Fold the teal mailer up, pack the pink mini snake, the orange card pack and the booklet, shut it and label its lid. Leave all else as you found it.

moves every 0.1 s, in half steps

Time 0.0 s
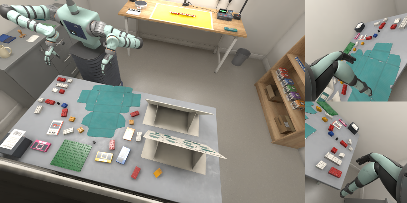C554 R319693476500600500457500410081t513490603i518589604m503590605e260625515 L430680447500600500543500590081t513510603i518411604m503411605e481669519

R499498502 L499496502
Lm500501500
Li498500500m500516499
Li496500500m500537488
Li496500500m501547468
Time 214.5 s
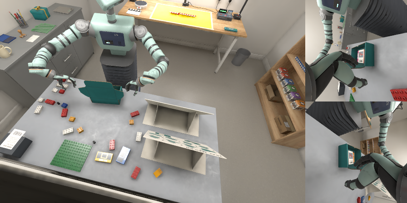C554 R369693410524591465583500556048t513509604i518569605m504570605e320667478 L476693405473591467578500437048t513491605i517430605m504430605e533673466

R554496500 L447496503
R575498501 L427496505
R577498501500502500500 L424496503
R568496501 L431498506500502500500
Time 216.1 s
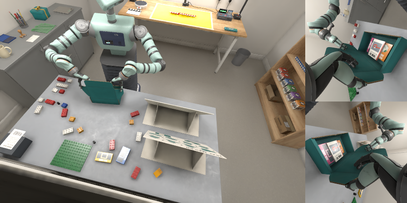C554 R397694413500591458600500500048t511508604i518569605m504569605e322671477 L450693410496591458599499489048t511492604i517430605m504431605e527679465

R511496510500534500500t503502500 L488498511500464500500
R515496511500536500500t504502500 L488496511500464500500
R517496510500536500500m499502501 L487496512498466501500m499498501
R514496507500526500500t504502501 L488496509498474501500t504499500
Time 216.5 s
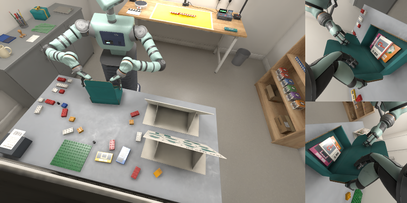C554 R399693414489591459597500474047t512509604i518569605m504568605e323669476 L447693412507591458599499516047t511491604i517430605m504432605e527678464

R507496504500512500500m499503501 L493496506
L497496503501496502500m499497501
Lm499496501
Rm499503500 Lt503498500
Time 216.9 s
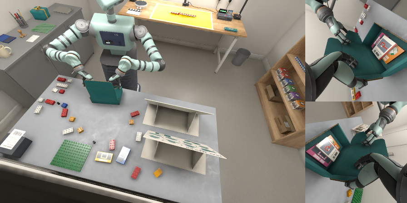C554 R400693415486591460595501469047t513509605i518569605m503568606e323669475 L446693412509591459598500521048t513492604i517430605m503432606e527678464

Rt502500500i500499500m499501500 Lm499499500
R501498504t500499500i500495500m500495500 L499498504500502500500t501499500i500505500m500505500
R503498505499496498500 L500498506500504500500t500499500
R504498507500494500500i500495500m500495500 L498498507499506498500i500505500m500506500
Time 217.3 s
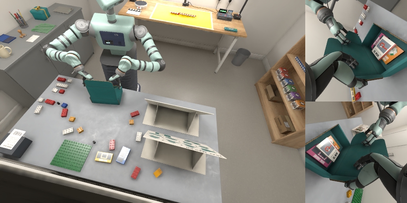C554 R400693415488591460596500471045t512507605i518566605m503565606e323669476 L446693413508591459598500520045t513492604i517434605m503435606e527678464

R504496507500494500500t500499500i500495500m500494500 L496496507499508498500t500499500i500505500m500506500
R504496507500494500500t500499500i500495500m500494500 L496496507500506500500i500505500m500506500
R504498509500494500500t501499500i500495500m500494500 L496496509500506500500t500499500i500505500m500506500
R504498509498492501500t501499500i500495500m500494500 L496496509500508500500i500505500m500506499
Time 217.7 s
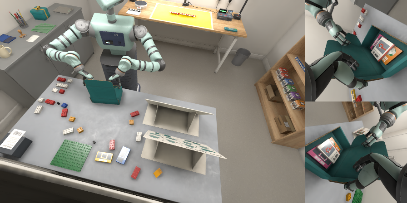C554 R401694416490591459597500475043t512504605i518560605m503559606e323669476 L446693414506591458599500514040t512493604i517439605m503442606e527678464

R504498507500492500500i500495500m500494500 L496498509500506500500i500505500m500506500
R504498507500494500500t501500500i500495500m500494500 L496498507500506500500i500506500m500506500
R504498507500494500500i500495500m500494500 L496498507500508500500i500506500m500505500
R504498507500494500500i500495500m500494500 L496496507500506500500i500506500m500506500e494510502
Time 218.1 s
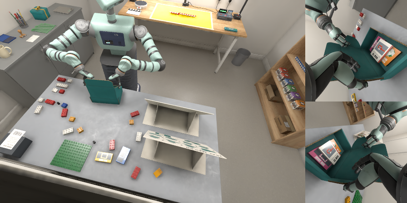C554 R402694417492591459598500481039t512501604i518554605m503552606e323670476 L445694415504591458600500508035t512495604i517446606m503449606e527678464

R506496507500494500500t501501500i500495500m500494500 L498496509500506500500i500506500m500506500e494510502
R504496507500494500500i500495500m500494499 L498498507500506500500i500506500m500506500e498504501
Ri500495500m500494499 Li500506500m500506500
Ri500494500 Li500506500
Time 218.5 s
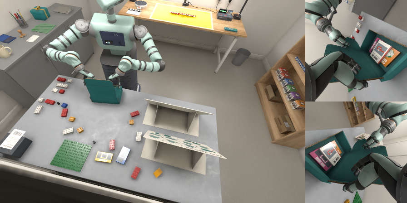C554 R402694418494591458599500485033t512500604i518548606m503544605e323670476 L444694416502591458600500505028t512495604i517453606m503456606e526679465

Ri500494500 Lt501495500i500503499m500501499
Rt500508501i500496499 Lt501484499i500507496m500503497
Rt501519500i499492495m500497498 Lt502474497i499512493m501505496
Rt502529497i499487492m501494496 Lt502470494i499513493m501507496
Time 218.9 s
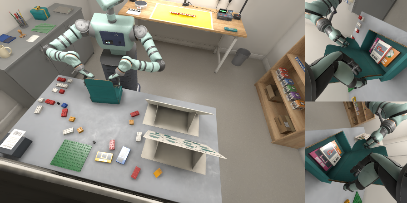C554 R402694418494591458599500485024t512505605i517541605m503542604e323670476 L444694416502591458600500505013t513486604i517462602m503460603e526679465

Rt502528496i499488492m501493496 Li500509495
Rt502526493i500492496m501492497 Lt502481494i499509497m500508498
Rt501519494i499491497m500492499 Li499511496
Ri498489495 Lt502481494i499512495
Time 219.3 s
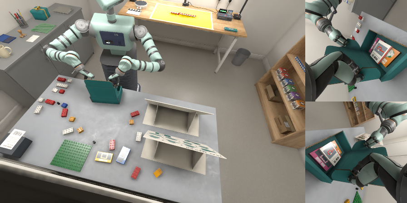C554 R402694418493591458599500484000t514522603i516533601m504534602e323670476 L444693416502591458600500505000t513477603i517467601m504466602e526679464

R503498503t501519494i498488494 L501498504t502478492i498512493
R502506514496498501500t502522493 L502506514496502501500t503475491m500504498
R501514529492496502500t502524491i498491494 L501514529492504500500
R501518535490494501500t503525491 L501518535489506499500i498510494
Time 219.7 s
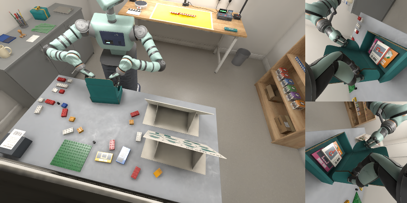C554 R403695421493589455599500486000t513521604i516530600m504532602e321671478 L444695419502589455600500503000t512478604i517468601m504466602e528681466

R501522535490492501500 L503522534490508501500
R500524533486490502500 L502524532486510502500
R500528531482490501500 L504528530482510501500
R499530529478490502500 L505532528477510500500
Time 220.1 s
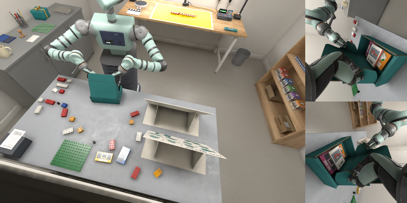C554 R403700428496584445600500493000t513521604i517531601m504532602e318677484 L445699426498583445600500497000t512477604i517468602m504467602e532687473

R498532525476490502500 L505534526475510500500
R498534523473490501500 L504534524474510503500
R498536523471492499500t503523492i498489493m500497497 L504536524474508503500t504475491i498512492
R499536521473494499500 L503538520474506503500
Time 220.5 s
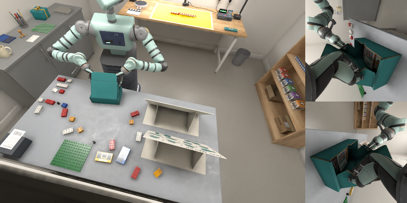C554 R402707433500571429600500499000t513522604i517532601m504533602e315686494 L446707431493571430599500490000t512476604i517467602m504466603e535697484

R498538517473494501500e502556555 L504538515474504503500e503552565
R498538515473496501500i498487492 L505540513474504503500
R497536513475496500500 L505538511474504503500t504478492i497515491m501505497
R498524509484498500500t504521493i497486490m500495497 L504524507484502502500
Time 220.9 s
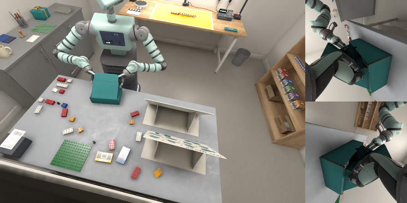C554 R402715436503555417600500503000t513523603i517533602m504533602e316697506 L446714434489555417599500486000t512475603i517465603m504465603e536707498

R499508504494500500500 L503510503
L502502501498500501500
Li497516489m501506496
hold
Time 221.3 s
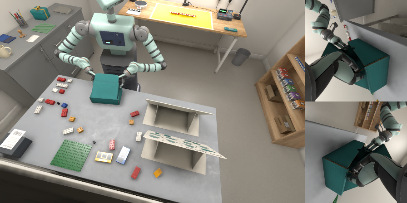C554 R402716436503553415600500503000t513523604i517533602m504533602e316699508 L446715434488552416599500486000t513475604i517466603m503465603e536708500

L501498502500500500500
hold
hold
Ri497485490
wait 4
Rt505520493i497484489
Rt503511497i498492495m500497498 Lt502489497i498509495m500503498
Rt499500500i500501500m500499500 Lt500501500i500501500m500501500
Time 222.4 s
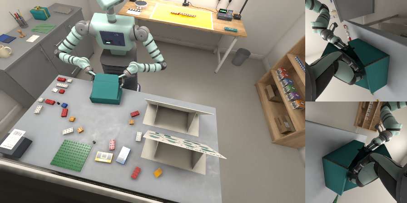C554 R403716436503553415600500503000t513522604i517533602m504533602e316699508 L446715434488552416599500486000t513476604i517465603m504465603e536708500

Rt500499500m500501500 Li500499500m500499500
Rt500499500i500501501m500502500 Lt500501500i500498500m500498500
Rt500498500i500501501m500502500 Lt500501500i500498500m500498500
Rt500497500i500502501m500503500 Lt500502500i501494501m500497500
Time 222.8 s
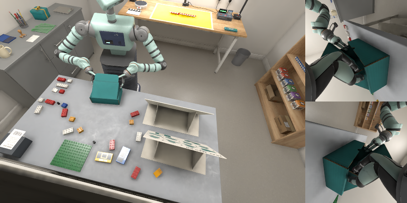C554 R402716436503553415600500503003t513520604i517536603m504536603e316699508 L446715434488552416599500486002t512478604i517464603m504463603e536708500

Rt500493500i501515501m500515501 L501496502t501507500i501483501m500486501
Rt500495500i500519501m500518502 Li502476500
Rt500499501i500518501 Lt500503500i500482500m500487501
Rt500503501i500511501m499509502 Lt500499500i500491500m499491501
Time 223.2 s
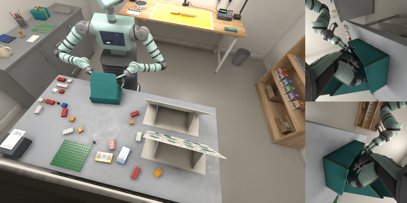C554 R402716436503553415600500503025t513516604i517554605m504553605e316699508 L446715434488552416599500486025t513484604i518444604m504448604e536708500

Rt500505501 Lt500496501i499498502
Rt500505500 Lt500495501
Rt500504500m500501500 Lm500498500
Rm500501500 Lt500497500i500501500
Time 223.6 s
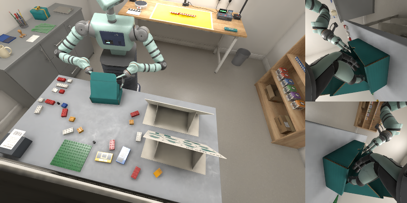C554 R402716436503553415600500503022t513521605i518556605m503556605e316699508 L446715434488552416599500486023t513479605i518443606m503444605e536708500

hold
hold
R497484519504500501500t500495500i500506500m500506500 L503494510502500499500t500505500i500495500m500495501
R489470536508500500500t500489500i500511500m500511500 L507488519504500499500t500510500i500489500m500489501
R457470534516502500500t500484500i500516500m500516500 L508484523506500498500t500515500i500484500m500485500
